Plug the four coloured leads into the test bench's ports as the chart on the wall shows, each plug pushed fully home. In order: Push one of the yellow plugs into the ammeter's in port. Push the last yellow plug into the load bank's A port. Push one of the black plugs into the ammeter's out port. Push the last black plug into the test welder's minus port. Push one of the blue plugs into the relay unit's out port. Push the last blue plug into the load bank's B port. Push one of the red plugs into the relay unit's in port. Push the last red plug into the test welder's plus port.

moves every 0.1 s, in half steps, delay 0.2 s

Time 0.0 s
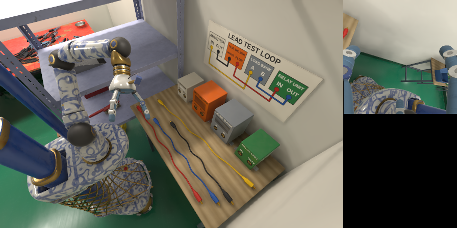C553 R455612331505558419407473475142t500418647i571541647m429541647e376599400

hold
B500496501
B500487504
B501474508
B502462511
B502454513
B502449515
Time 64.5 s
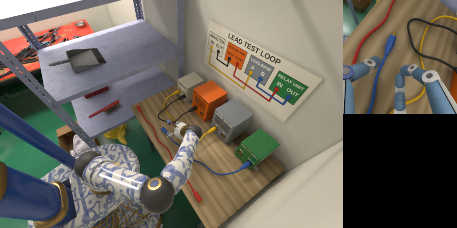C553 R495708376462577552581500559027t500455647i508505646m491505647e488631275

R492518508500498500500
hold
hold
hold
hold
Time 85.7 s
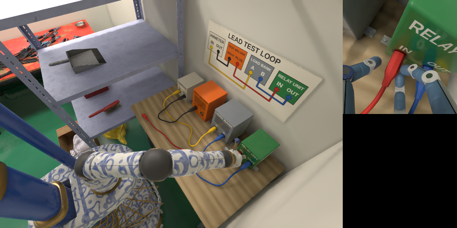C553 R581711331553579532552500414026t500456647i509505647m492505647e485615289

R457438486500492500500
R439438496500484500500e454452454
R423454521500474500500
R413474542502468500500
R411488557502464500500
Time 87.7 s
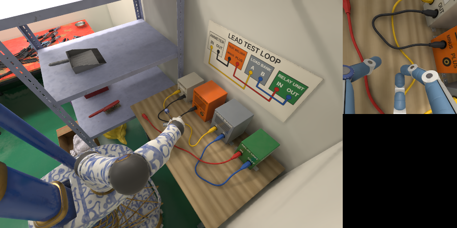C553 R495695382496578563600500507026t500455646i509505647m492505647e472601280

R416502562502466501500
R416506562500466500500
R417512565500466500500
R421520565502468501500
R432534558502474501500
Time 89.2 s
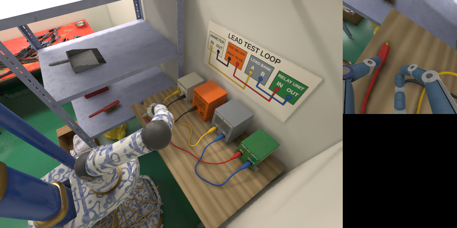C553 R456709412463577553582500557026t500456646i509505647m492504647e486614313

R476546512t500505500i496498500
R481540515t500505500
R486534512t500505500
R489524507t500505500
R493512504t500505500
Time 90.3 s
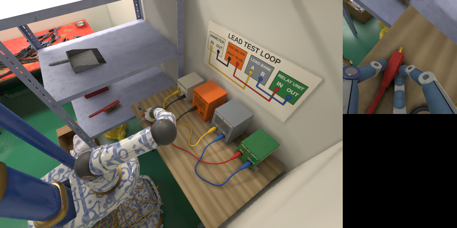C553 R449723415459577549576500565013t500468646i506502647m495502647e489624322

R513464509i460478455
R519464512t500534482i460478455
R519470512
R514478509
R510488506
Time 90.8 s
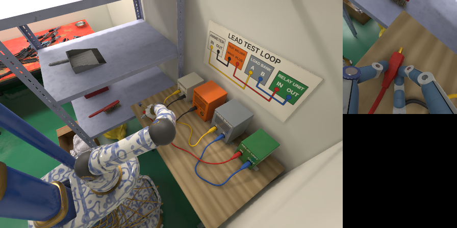C553 R452715417459577549576500565010t500470645i504501647m495501647e488621319

hold
hold
hold
R518488491500508500500
R537476483500518500500
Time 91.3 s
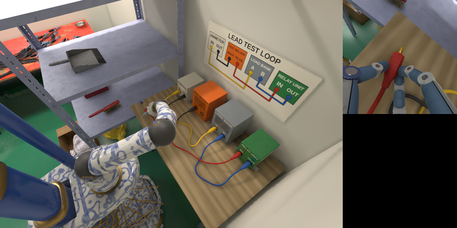C553 R454713418459577549576500565010t500470645i504501647m495501647e488621319

R544476477500526500500
R546482478500532500500
R548486478500536500500
R548488478500536500500
R548490478498536500500
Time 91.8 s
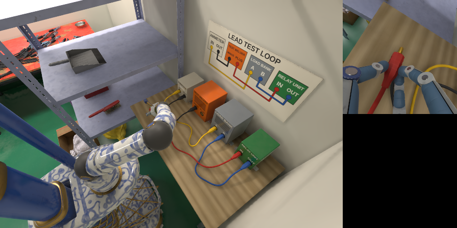C553 R466707413472577558590500543010t500470645i504501647m495501647e484611310

R548494478498536500500
R548496476500536500500
R548496478500536500500
R548498478498536500500
R548498478498536500500
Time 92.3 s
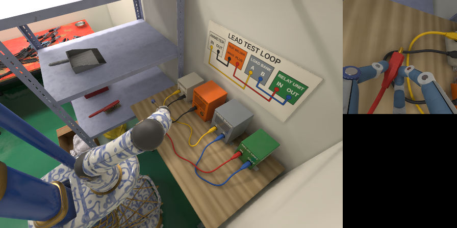C553 R480706407493577564599500510010t500470645i504501647m495501647e478602307

R548500478500536498500
R549500480500536498500
R549500480498536500500
R548500478498536500500
R549500480500536498500
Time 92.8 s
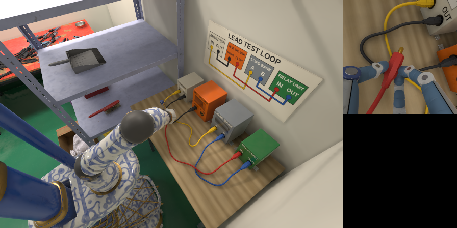C553 R494706401515577562597501476010t500470645i504501647m495501647e472595311

R549500482500536498500
R550502484498536500500
R550502484498536500500
R551504488498536499500
R553506489498538499500
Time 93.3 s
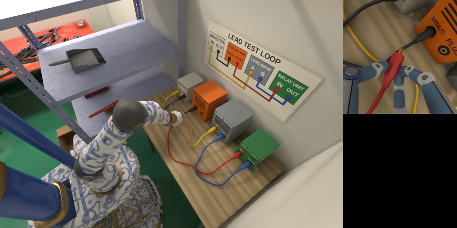C553 R509706395534577553584501445010t500470645i504501647m495501647e466592319

R552506495498538499500
R552508502500536500500
R552514512500534500500
R550518519498530499500
R539516524498520499500
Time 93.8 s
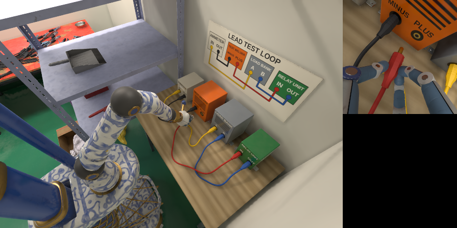C553 R524708394550577539560501420010t500470645i504501647m495501647e461594335

R528512520500510498500
R514506509
R503502503
hold
R500500500
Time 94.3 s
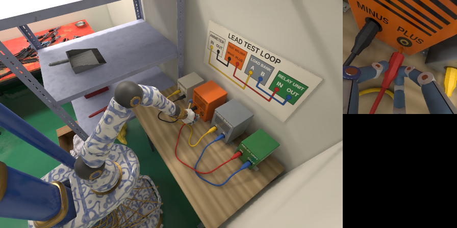C553 R531711398554577533552500415010t500470645i504501647m495501647e460598344

R502500500
R507500504
R514500507
R514502509
R512502507
R514498509
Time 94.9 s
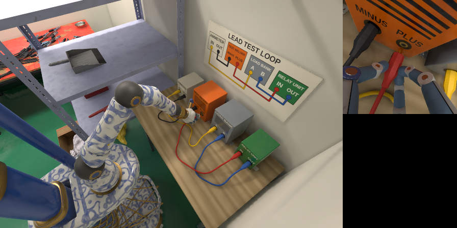C553 R533711399554577533552500415010t500470645i504501647m495501647e460600346

R517498510
R519498512m541478454
R520500514
R522500513
R524500515t500533483
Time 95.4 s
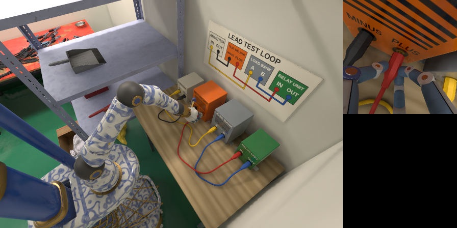C553 R536711402554577533553500415010t500470645i504502646m495501647e460602349

R521498511
R519500510
R507500502
R497500497
R495500497
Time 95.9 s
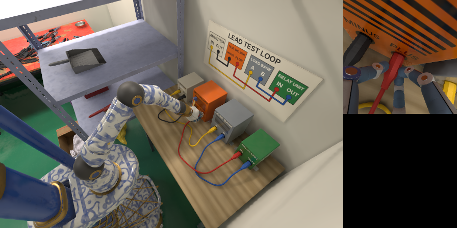C553 R537711402553578534553500415010t500471645i503502646m494501647e460603349

R498500499500502500500
hold
hold
hold
hold
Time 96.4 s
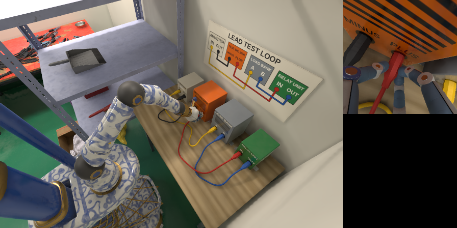C553 R537711402554577533552500415010t500471645i504502647m495502647e460602349

Rt500495499i488494490m514493489
Rt500476499i505503500m497503499
Rt500475499
Rt500476499
Rt500498501
Rt500508502
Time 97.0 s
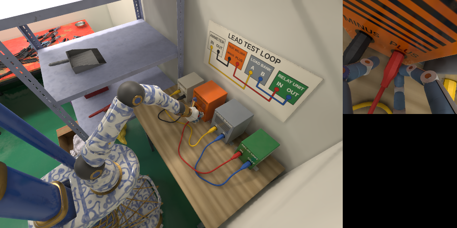C553 R537711402554577533552500415032t500446644i508504647m492504646e460602349

Rt500512502
hold
Rt500503501
hold
hold
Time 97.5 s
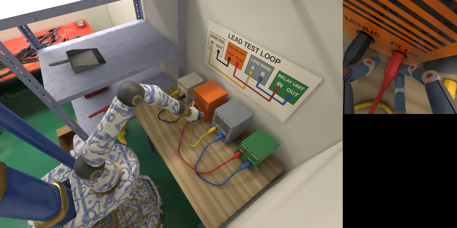C553 R537711402554577533552500415026t500456646i509505647m492504646e460602349

R491480490
R481456480t500499500
R469438473
R461430468
R454432464
R449434461
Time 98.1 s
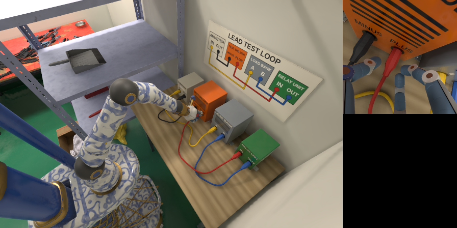C553 R532701398554577533552500415027t500455647i509505647m492505646e451592343

R445438460
R443440460
R443444462
R448452465
R460462473
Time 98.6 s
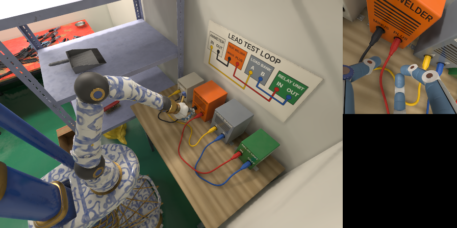C553 R517683387554577534553500415027t500455647i509505647m492505646e431578333

R473474482
R486488491
R497496497
hold
hold
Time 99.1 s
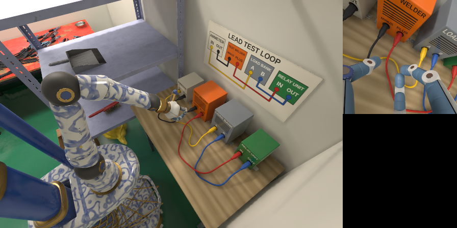C553 R508676382554577534552501415027t500455647i509505647m492505646e421575329

Ri502502500m497502500
Ri507504500m492505500
Rt500497500i514508500m486508500
Rt500491500i518511500m484509500
Rt500486500i521512500m482510500
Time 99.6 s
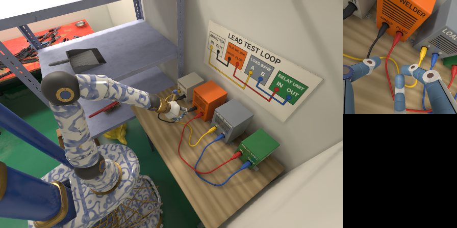C553 R509676382554577533552500415032t500455647i512507647m488507646e421575330

Rt500483500i518511500m481511501
Rt500484500i520512500m479513501
Rt500483500i519511500m479512500
Rt500481500i519511500m480512500
Rt500487500i518510499m482511499
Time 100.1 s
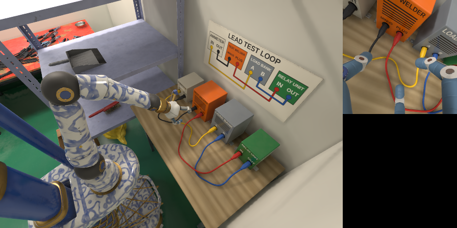C553 R509676382554577533552500415088t500434647i539523647m461522647e421575330

Ri516509500m484509500
Ri513508500m487507500
Rt500499500i513507500m487507500
Ri508504500m492505500
Ri505503500
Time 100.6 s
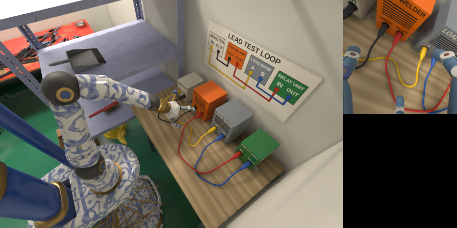C553 R509676382554577533552500415137t500419647i564537647m436537647e421575330

Ri501501500m499501500
hold
hold
hold
hold
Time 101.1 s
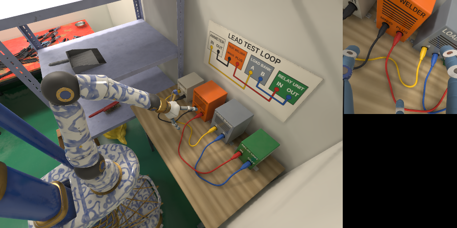C553 R509676382554577533552500415142t500418647i571541647m429541647e421575330

hold
hold
hold
hold
hold
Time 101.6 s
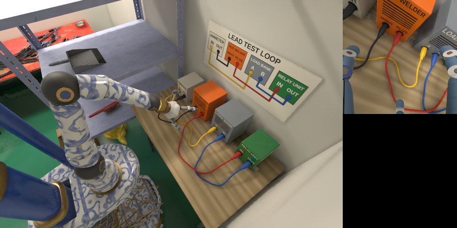C553 R509676382554577533552500415142t500418647i571541647m429541647e421575330

done
